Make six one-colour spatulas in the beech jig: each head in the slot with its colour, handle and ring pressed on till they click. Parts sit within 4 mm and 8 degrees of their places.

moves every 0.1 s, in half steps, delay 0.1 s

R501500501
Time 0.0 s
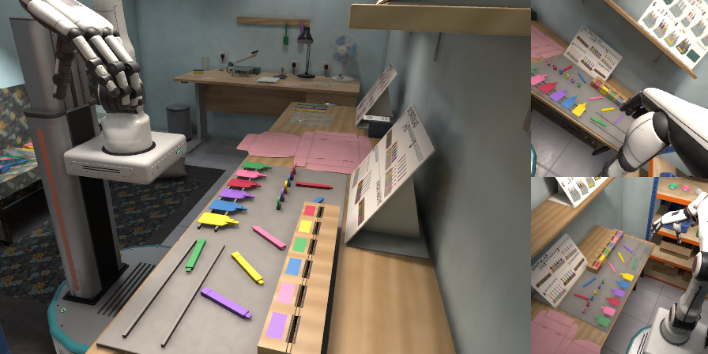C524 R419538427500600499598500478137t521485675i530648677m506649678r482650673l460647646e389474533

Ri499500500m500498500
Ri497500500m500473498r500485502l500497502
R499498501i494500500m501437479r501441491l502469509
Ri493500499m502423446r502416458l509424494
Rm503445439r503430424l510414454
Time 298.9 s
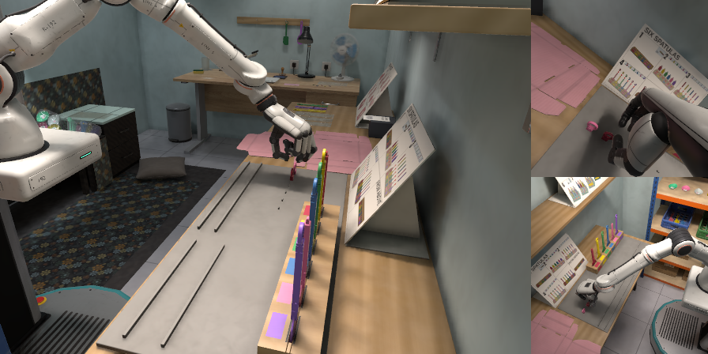C524 R524609520501600500597499475007t525546654i525588657m509562605r486557594l469556584e409487493

R499516501
R500526500
R499532501500498500500
R499540501
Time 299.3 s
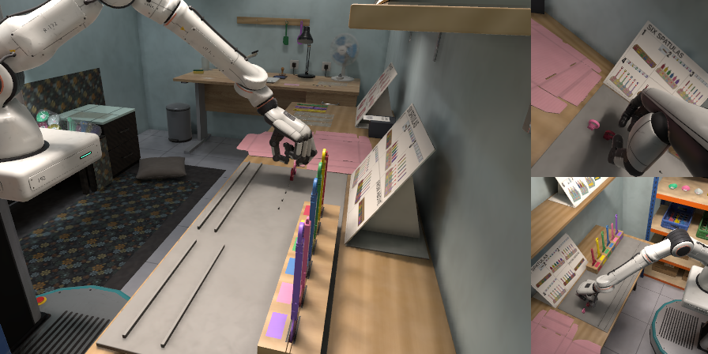C524 R525613520500600501597500476007t525546654i525588657m509562605r486557594l469556584e411490493

R499542501
R499536501
R499530501
R499518501
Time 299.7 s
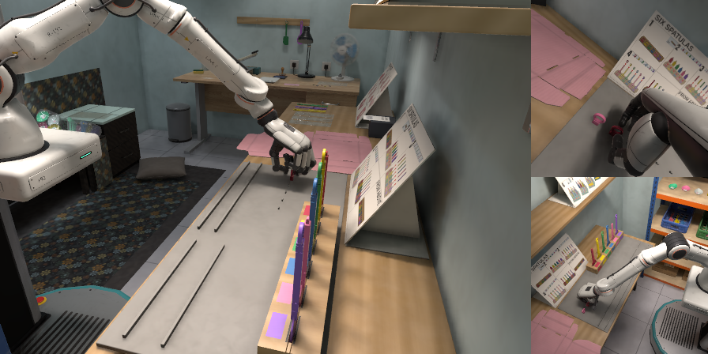C524 R525621519500600501597500477007t525546654i525588657m509562605r486557594l469556584e413493494

R499510501
R499502501
hold
hold
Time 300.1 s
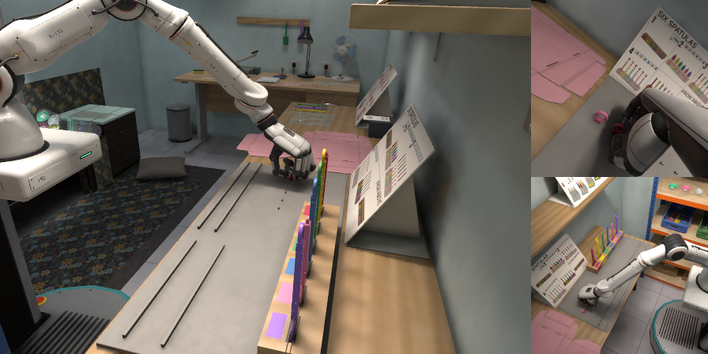C524 R525623519500600501597500477007t525546654i525588657m509562605r486557594l469556584e414495494

hold
Rt500505500i501495500
hold
Ri501495500
Rt500503500i500495499
Ri500495500
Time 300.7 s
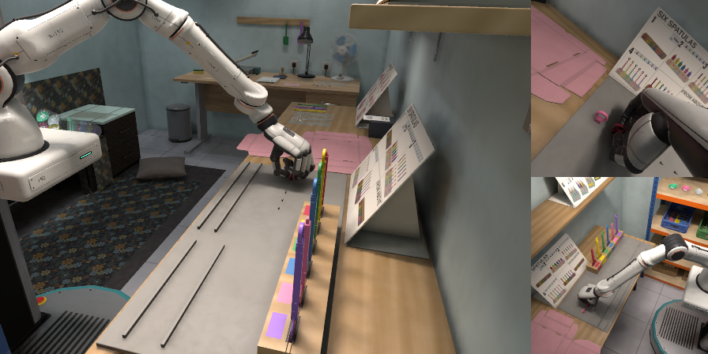C524 R525623519500600501597500477000t525551654i526583657m509562605r486557594l469556584e414495494

Rt500503500i500495500
Rt500503500i500498500
Rt500502499i500497498m500500499r500500499
Rt501505497i501494496m500500496r500500496l501501497
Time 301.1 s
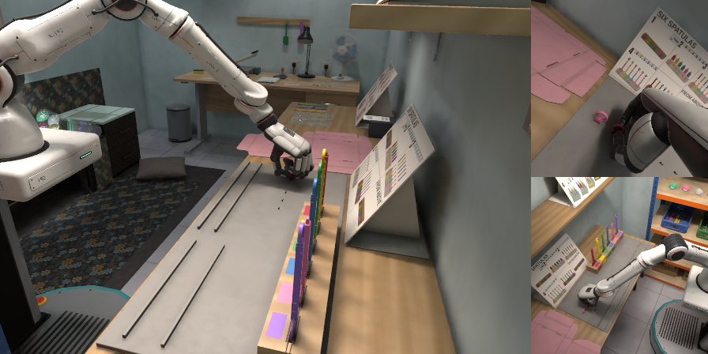C524 R525623519500600501597500477000t525553655i526579657m509562605r486557594l469556584e414495494

Rt500502498i500497498m500500495l501501496
Rt500503499i500496499m500500495r500500496
Rt500503499i501496499m500500496r500501497l500500497
Rr499501497
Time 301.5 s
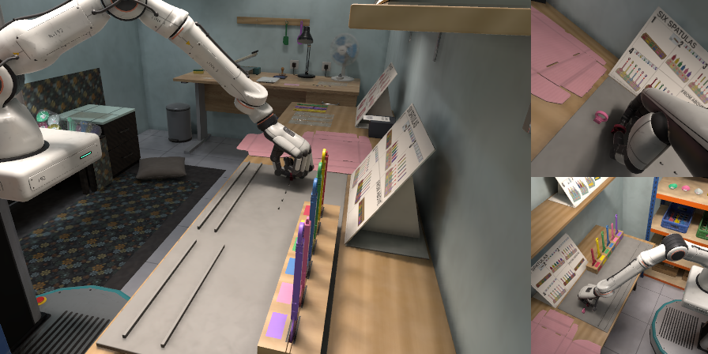C524 R525623519500600501597500477000t525553654i526578657m509562600r486557590l470557581e414495494

hold
hold
R497500503
R497498503
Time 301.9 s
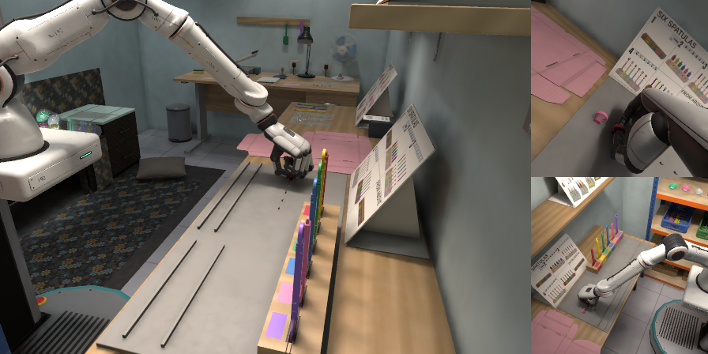C524 R525623519500600501597500476000t525553654i526578657m509562598r486557587l469557579e414495494

R497490503
R499480501501500499500
R499468499t501505498i501495497m500500499r500501498l501500499
R499460493
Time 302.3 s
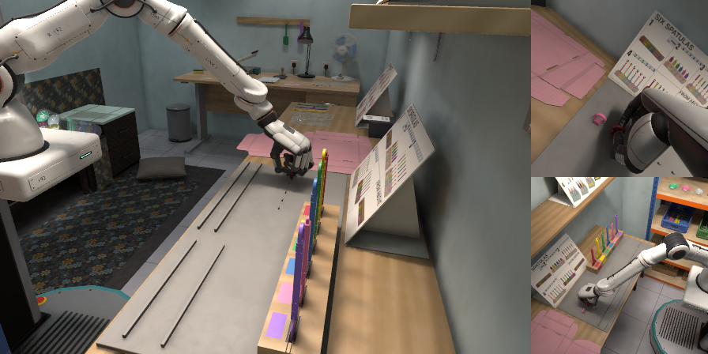C524 R525620519501600501597500476000t524553654i527578657m509562598r486557587l469557579e413493493

R502450482499500501500t501506498i501494497m500500497r500501497l501501498
R502446468497502503500
R506442453497502503500t501507497i501493496m500501497r500501497l500501498
R508442441498502504500
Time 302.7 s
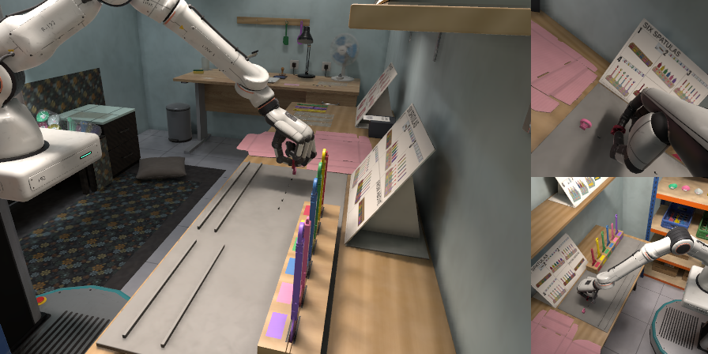C524 R526607512500600500597500476000t525553655i527578657m509562595r486558584l470558576e409485489

R511444427497502506500t501509496i501491495m500501497r500501497l500501498
R511446421497502506500
R513444420498504504500m500501497r500501497l500501498
R513444417
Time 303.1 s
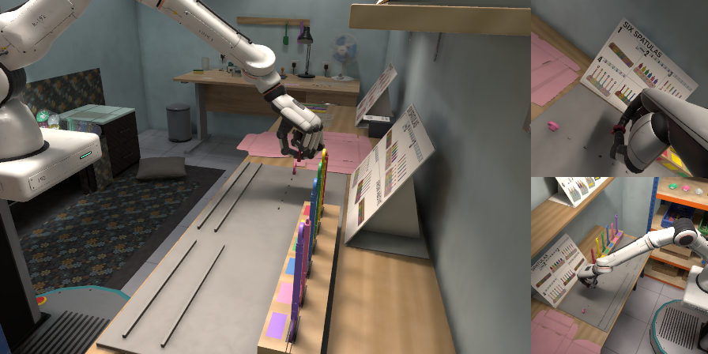C524 R528596497497600499597503474000t524553655i526578657m509563592r486559582l469559574e408481483

R511444415500502503500t502509496m500500498r499502498l500500498
R510446417
R511446418
R513446417
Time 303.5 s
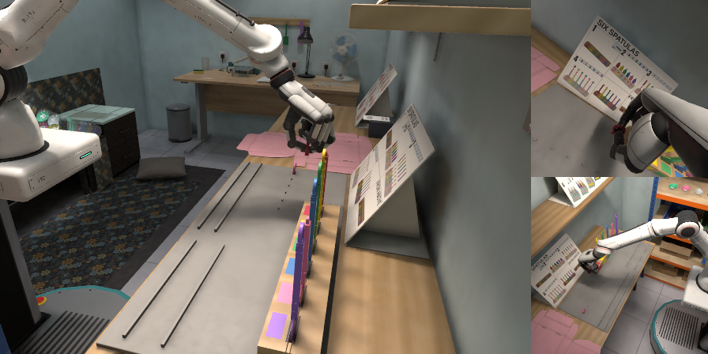C524 R531584477496600499596504473000t524553655i526578657m509564590r485561580l468559572e405477474

R513444417500500500500
R511446418
R511446418501498499500
R510450422500498497500
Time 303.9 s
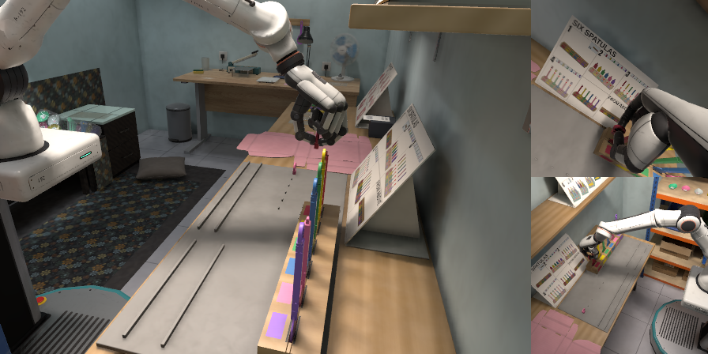C524 R534570456496600500596504473000t524553655i526578657m509564589r485561580l468559572e404475464

R508462432500498497500
R506474445500498497500
R504486461500498497500
R502494476
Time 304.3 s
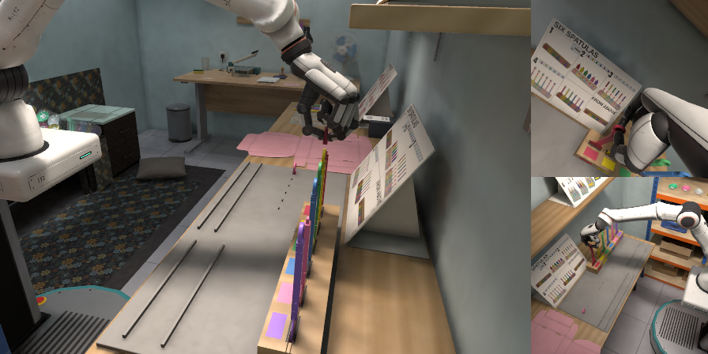C524 R536564444497600500597503475000t524553655i526578657m509564589r485561580l468559572e403475460

R500500486500500497500
R500504497
R497504503499500499500
hold
